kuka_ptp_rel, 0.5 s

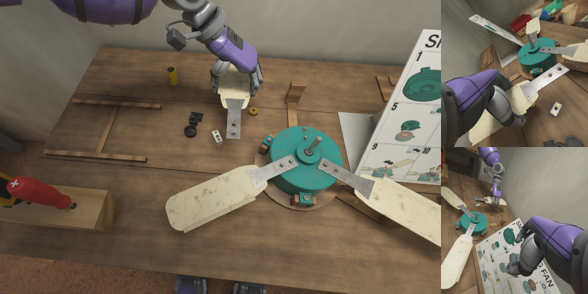R joints 96 104 -45 106 123 -80 -33, 364 -415 323, 0 -1 -100, 74 67 0, 16, tips 17 25 106, 17 69 108, 6 44 74, -10 40 66. L joints 124 29 -111 90 119 -46 -43, 508 11 102, -1 8 -100, -1 100 8, 55, tips 16 -11 124, 21 -83 125, 4 -79 125, -12 -83 122. Torso joints 408. Base. Head 6 61. Camera 159 6 469, 48 5 -88, 10 -100 0

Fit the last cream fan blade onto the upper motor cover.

R: PTP_REL {A1 -0.06, A2 0.03, A3 -0.16, A4 0.07, A5 -0.02, A6 0.15, A7 -0.04}
R: GRIP(16.1)
L: PTP_REL {A1 -0.96, A2 -17.44, A3 1.86, A4 -14.17, A5 0.40, A6 -0.58, A7 4.58}
L: GRIP(39.6)
L: SET_thumb({thumb_x -1.6, thumb_y 0.0, thumb_z 0.0})
SET_torso({t1 0.8})
